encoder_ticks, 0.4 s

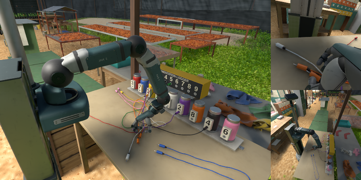R joints 7 71 85 69 -140, 412 -75 892, -28 -36 -89, -79 61 1, 21, tips 16 22 107, 17 72 108, 6 44 74. Torso joints 820. Base. Camera 5 -672 1540, 46 76 -46, 85 -52 0
2125,2856,3015,2834,456,21,16,22,107,17,72,108,6,44,74,820,0,0,2048

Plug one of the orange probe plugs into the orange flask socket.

2168,2880,3048,2778,455,12,17,27,107,17,63,108,7,43,74,820,0,0,2048
